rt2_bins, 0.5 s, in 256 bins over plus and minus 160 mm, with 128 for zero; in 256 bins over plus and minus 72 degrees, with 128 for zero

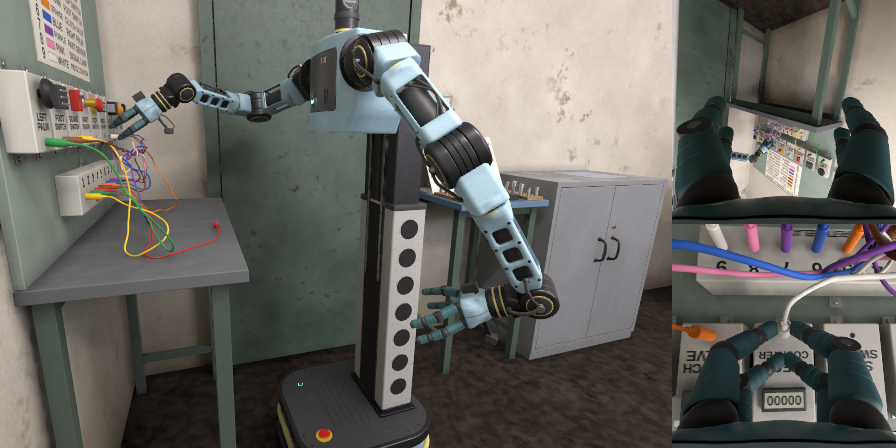R 632 -313 1086, 81 1 -58, -1 100 0, 8, tips 19 -12 130, 19 12 130, -19 5 127, -19 -5 128. L 3 365 724, 64 -67 -39, 68 72 -12, 112, tips 19 66 131, 19 -66 131, -19 -66 131, -19 66 131. Base. Camera 467 991 1101, -36 -90 -24, -93 37 2

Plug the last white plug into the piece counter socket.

0 136 128 128 128 127 128 255 128 128 128 128 129 129 128 129 129 128 128 128 128 128 128 128 128 128 0 128 128 128 128 128 128 128 128 128 128 128 128 128 128 128
